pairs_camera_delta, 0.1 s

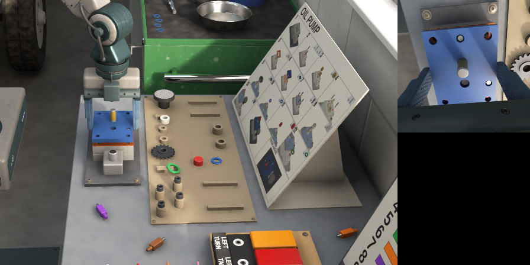R -182 -21 1333, -5 84 54, 99 -1 11, 84. Base. Camera 766, 5 -84 -53

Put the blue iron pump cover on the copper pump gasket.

position x=+0 y=+4 z=+3 grip=-10 | base forward=+0 left=+0 turn_left=+0.0
